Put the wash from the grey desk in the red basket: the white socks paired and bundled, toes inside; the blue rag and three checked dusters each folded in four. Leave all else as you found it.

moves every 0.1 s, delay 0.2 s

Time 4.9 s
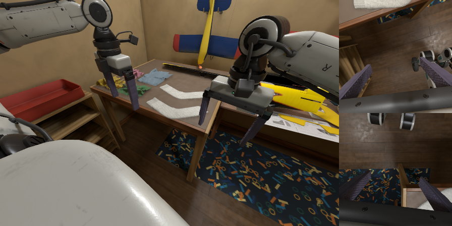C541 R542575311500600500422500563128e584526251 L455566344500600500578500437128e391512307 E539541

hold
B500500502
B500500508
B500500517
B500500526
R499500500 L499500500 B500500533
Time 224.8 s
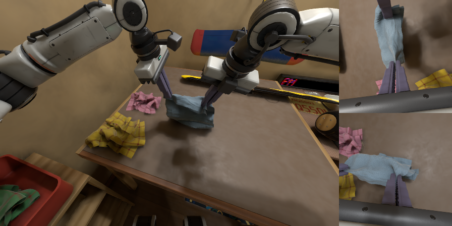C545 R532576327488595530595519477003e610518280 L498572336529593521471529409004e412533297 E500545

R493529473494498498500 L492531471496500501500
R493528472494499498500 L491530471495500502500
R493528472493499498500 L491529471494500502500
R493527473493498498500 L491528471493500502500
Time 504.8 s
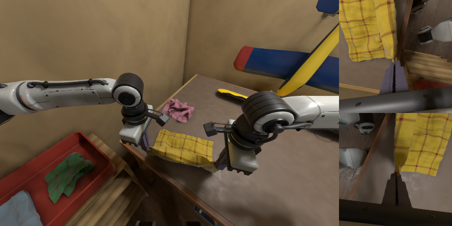C545 R544605289499600500526500597002e618532275 L477605307500600499474499403002e404539294 E500545

R508510523 L507510525
R507510522 L507510524
R506511523 L507511523
R506512522 L507513523
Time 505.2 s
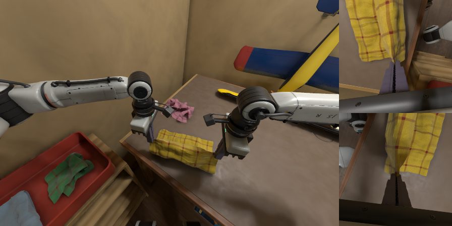C545 R548611301499600500526500597002e618534275 L481610320500600499474499403002e410541297 E500545

R506513521 L507514522
R506514521 L506514521
R505516520 L506516521e514504504
R505519518 L506519520
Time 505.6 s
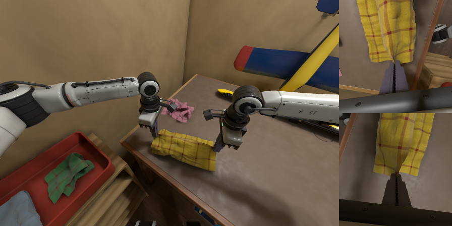C545 R551616311499600500526500597002e616537277 L483616330500600499474499403002e416544299 E500545

R505521517 L505520518
R505521514 L504521515
R503519511 L504520512
R502512507 L502512507
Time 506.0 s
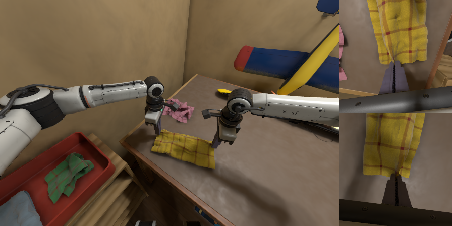C545 R553624318499600500526500597002e614541279 L486624337500600499474499403002e423548300 E500545

hold
hold
L500500500501500500500
L500500500
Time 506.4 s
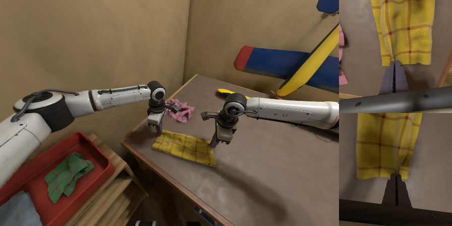C545 R553629320499600500526500597002e614542279 L486629339500600499474499403002e424550300 E500545

hold
hold
hold
R500503501 L500502501
R500505501 L501505502
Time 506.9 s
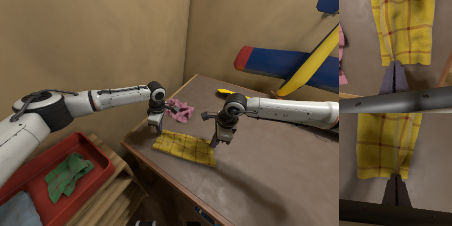C545 R553629320499600500526500597002e614542279 L486629339500600500474500403002e424550300 E500545

R500507501 L501507502
R500507501500500500510 L501507502500500500510
hold
hold
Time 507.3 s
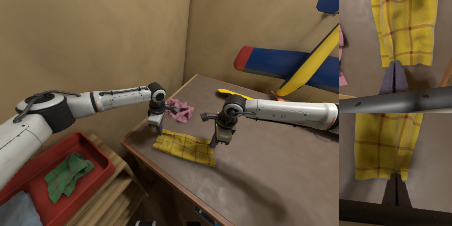C545 R553631320499600500526500597002e613543279 L487631340500600500474500403002e425551300 E500545

hold
hold
hold
hold
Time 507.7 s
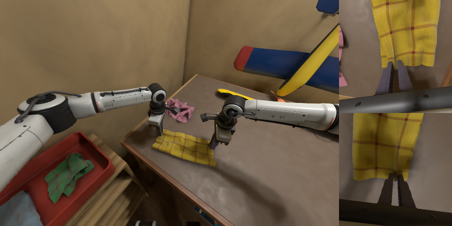C545 R553631321499600500526500597012e613543280 L487631340500600500474500403012e425551300 E500545

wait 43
R501501500500500500512 L500502500500500500512
hold
hold
hold
hold
hold
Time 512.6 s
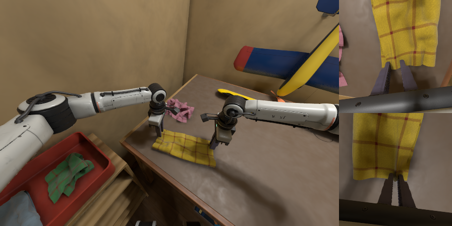C545 R554631321499600500526500597024e614543279 L487631340500600500474500403024e425551300 E500545

R500501500500500499513 L500501500500500500513
hold
R499499500500500500503 L500499500500500500503
R500488500 L500488500
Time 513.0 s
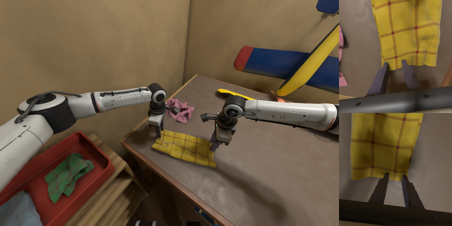C545 R554631321500600501526499597037e613543280 L487631340500600500474500403037e425551300 E500545

R500476500e502487499 L500476500500500500503
R500471500e502484499 L500471500
R501474500 L500475500500499500503
R503479500500500501500 L502480498499496500500
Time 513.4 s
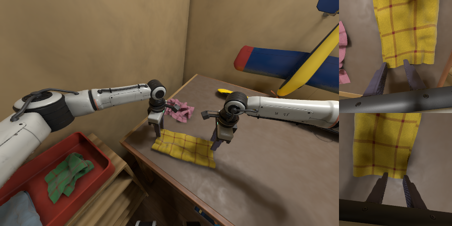C545 R554623320500600501526499597040e614539279 L487623340500600500474500403043e424547300 E500545

R504483500500500502503 L504485496499494500503
R506486500500500503500 L506487494500491500500
R509487501501500503500 L507488493500488500503
R511488500501500504500 L509489492500485500500e505492502
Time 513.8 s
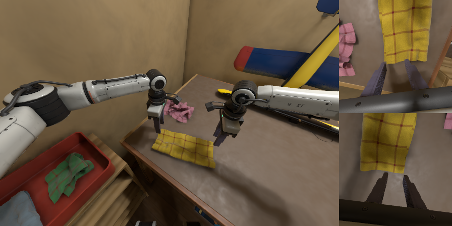C545 R555615320497600501526500597040e617536276 L488615339500600500483500401049e424544301 E500545

R511489500501500505500 L510491491500483500500
R512490500501500505500 L511492489500483500500
R512491500501500504500 L512493489500482500505
R512493500501500504500 L512494490500481500500
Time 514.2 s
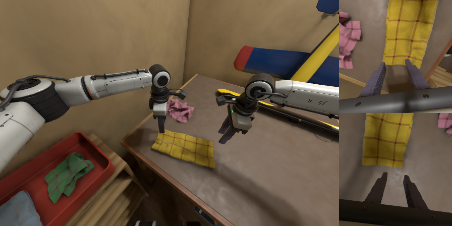C545 R560609320490599503526500597043e623535269 L493611335500600500508500400052e425541301 E500545

R512494500501500504500 L511495490500481500503
R511495500501500503500 L511497491500482500500
R509495500500500503500 L511498492499483500500
R508496501500500502500 L511500493499484500500
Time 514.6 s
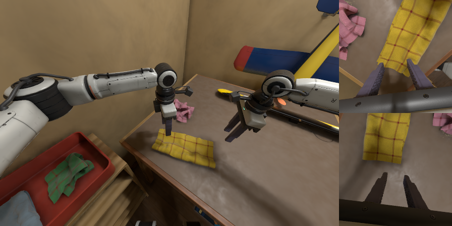C545 R565607320485599504526500597043e627535262 L497608331500600500533501406060e428541302 E500545

R508497500500500502500 L511501493500484500504e508499501
R507496500 L511501494500483500500e508496501
R507497500501500501500 L512500494500482500500e510499501
R507497500501500501500 L513501495500481500500e509502500
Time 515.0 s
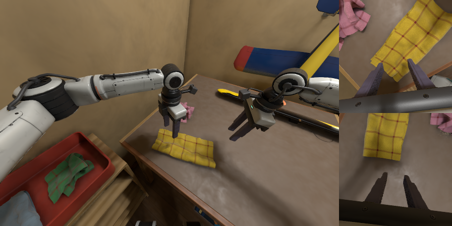C545 R569604320481598505526500597043e629535259 L503608327500600500559500419064e432540302 E500545

R507497500500500502500 L513501495500481500503
R506498500500500502500 L513501495500482500500
R506498501 L513502495500482500500
R506498501501500501500 L513501495500482500500
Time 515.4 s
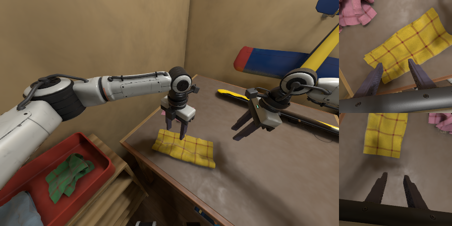C545 R572604320479598505526500597043e630536256 L508610325499600500579500439067e437542302 E500545

R506498500 L512501496500483500503
R505499500500500501500 L511501497500485500500
R504499500 L509501497501487500500
R503499500 L508501497501489499500
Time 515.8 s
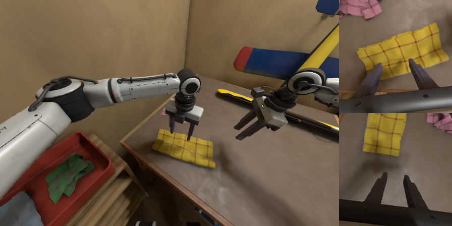C545 R574603321477597506526500597043e631536254 L513610323499600499591500459070e442543302 E500545

R503498500500500501500 L506501498500491499500
L503500499
R501500500 L501500499500499500503
hold
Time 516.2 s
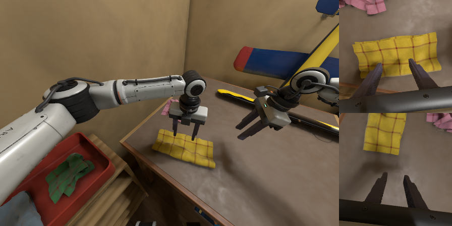C545 R576603321476597506526500597043e632536253 L516610322500600500597500474070e444543302 E500545

L500500500
hold
hold
hold
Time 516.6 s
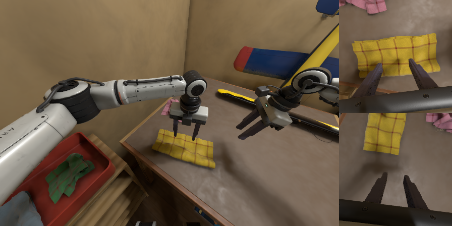C545 R576603321476597506526500597043e632536253 L517610322500600500597500474073e444543302 E500545

hold
L501516497500501500500e501505500
L502533495500502500500e502513499
L502537495500503500500
L501534496500502500500
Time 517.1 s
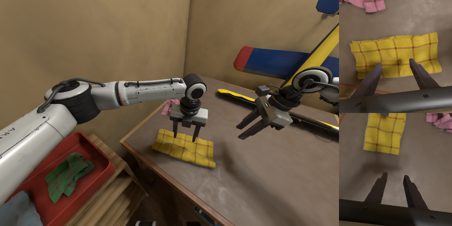C545 R576602321476597506526500597043e632536253 L517619320500600500596500472073e445545302 E500545

L501528497
L500521500
L500515501
L500511500
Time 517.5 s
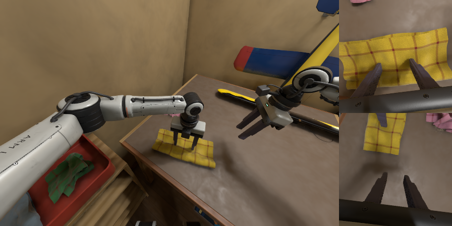C545 R576602321476597506526500597043e632536253 L517630320500600500596500471073e446552301 E500545

L500506500500500500497
L500504500500500500490
L500504499500500500490
L499504499500500500490
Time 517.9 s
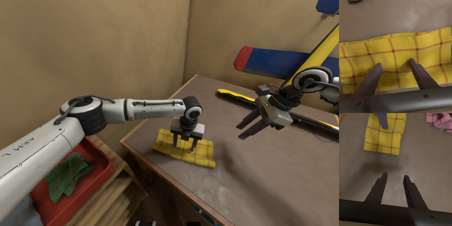C545 R576602321476597506526500597043e632536253 L517632320500600500596500471073e446553301 E500545

L499504500500500501494
hold
hold
L499504499499500500490
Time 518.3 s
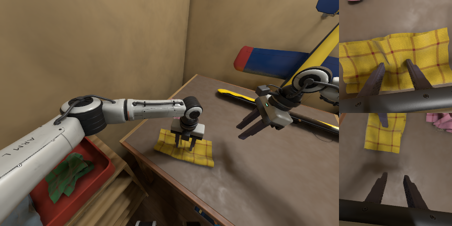C545 R576602321476597506526500597043e632536253 L518631320500600500596500471057e446553300 E500545

L499504499499500500490
L498504500500500501495
hold
hold
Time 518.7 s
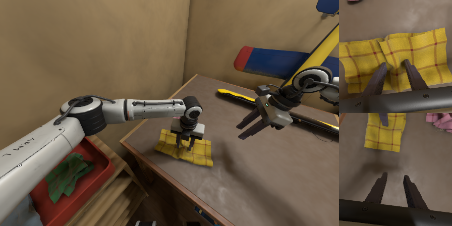C545 R576602321476597506526500597043e632536253 L518631320500600500596500471047e446553300 E500545

hold
hold
hold
L499504499500500500490
L499504499500500500490
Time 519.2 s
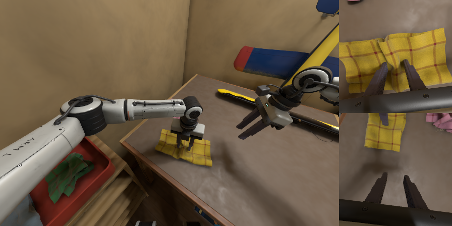C545 R576602321476597506526500597043e632536253 L518631320500600500596500471034e446553300 E500545

L499504499499500501495
hold
hold
L499504499500500500500
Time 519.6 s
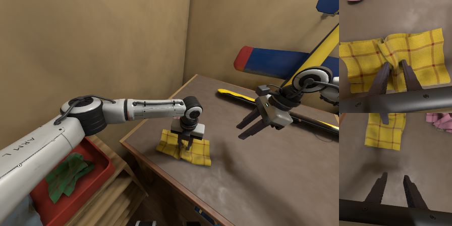C545 R576602321476597506526500597043e632536253 L518631320500600500596500471033e446553300 E500545

hold
hold
L499504500499500500490
L499504499499500500490
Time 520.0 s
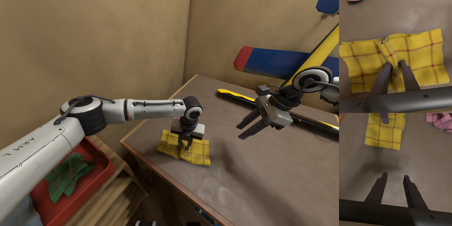C545 R576602321476597506526500597043e632536253 L518631320500600500596500471028e446553300 E500545

L499504499500500500495
hold
hold
hold
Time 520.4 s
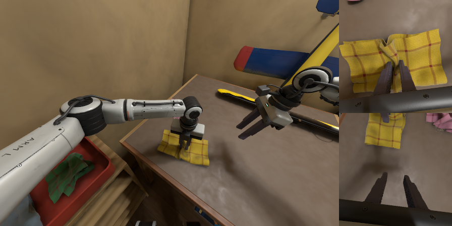C545 R576602321476597506526500597043e632536253 L518631320500600501596500471019e446553300 E500545

hold
hold
L499504500499500501493
L499504500499500501493
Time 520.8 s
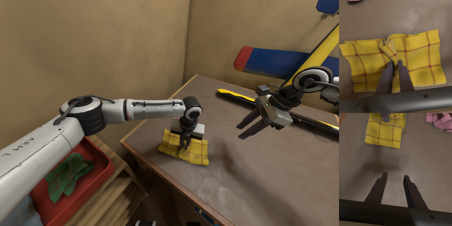C545 R576602321476597506526500597043e632536253 L518631320500600501596500471014e446553300 E500545

hold
hold
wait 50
L499495499
L499485500
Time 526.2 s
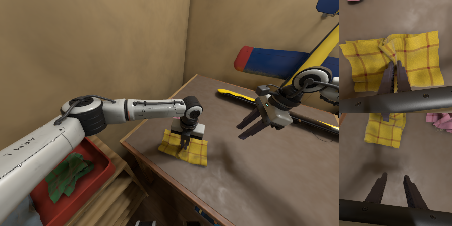C545 R576602321476597506526500597043e632536253 L518631320500600500596500471007e446553300 E500545

L500474500e497484503
L499468500e496481503
L499465500e498480503
L499462500
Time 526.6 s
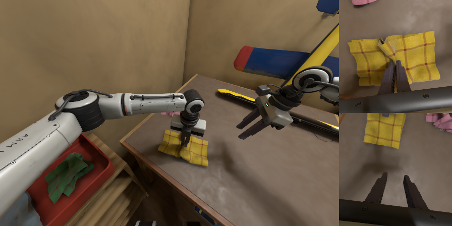C545 R576602321476597506526500597043e632536253 L517621320500600500596500471006e445548301 E500545

L499459500
L498457499
L497461499
L498469500
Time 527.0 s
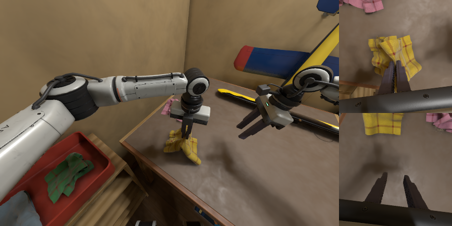C545 R576602321476597506526500597043e632536253 L516601320500600500596500471006e444538302 E500545

L499483500
hold
L500500500
hold
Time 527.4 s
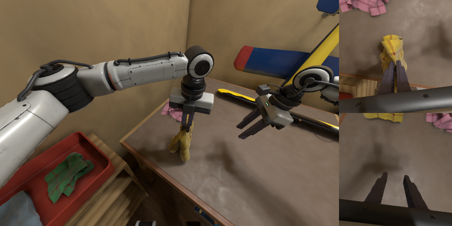C545 R576602321476597506526500597043e632536253 L516594319500600500596500471006e444534302 E500545

hold
hold
hold
L500500500
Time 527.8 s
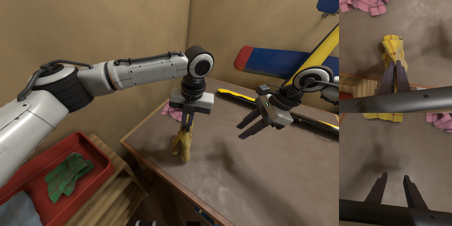C545 R576602321476597506526500597043e632536253 L516594319500600500596500471006e444534302 E500545

hold
hold
hold
hold
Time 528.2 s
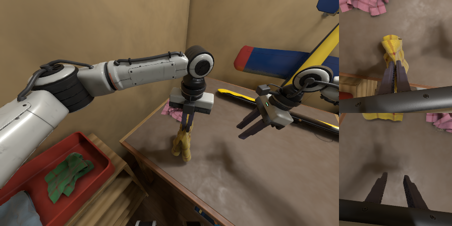C545 R576602321476597506526500597043e632536253 L516594319500600500596500471006e444534302 E500545

hold
hold
hold
hold
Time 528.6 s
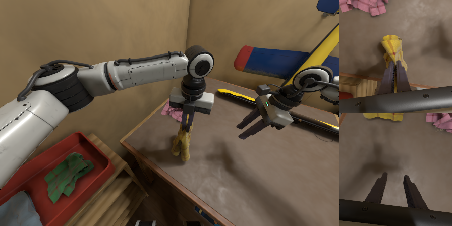C545 R576602321476597506526500597043e632536253 L516594319500600500596500471006e444534302 E500545

hold
hold
hold
hold
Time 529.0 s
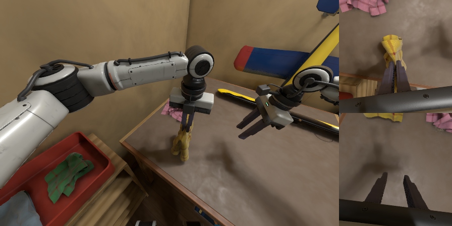C545 R576602321476597506526500597043e632536253 L516594319500600500596500471006e444534302 E500545

hold
hold
hold
hold
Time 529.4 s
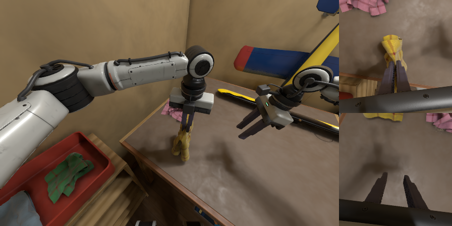C545 R576602321476597506526500597043e632536253 L516594319500600500596500471006e444534302 E500545

R498500501 L489496501501497499500
R497499502500501500500 L478492501501494498500
R496499503 L470489502501492498500e467494499
R495499504500501500500 L465487502502490498500e464491497
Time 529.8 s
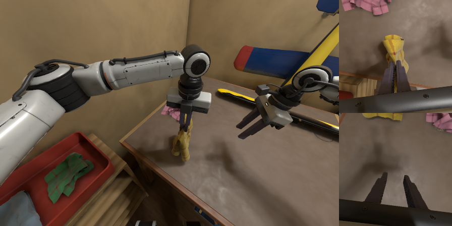C545 R575602321476597506527500596043e631536253 L510592320502600501597499477006e438534302 E500545

R495499504500502500500 L460485502502489498500
R494498505500502500500 L456484502502488498500
R493498505500502500500 L453484502502487498500
R493499505500502500500 L452484501502487498500
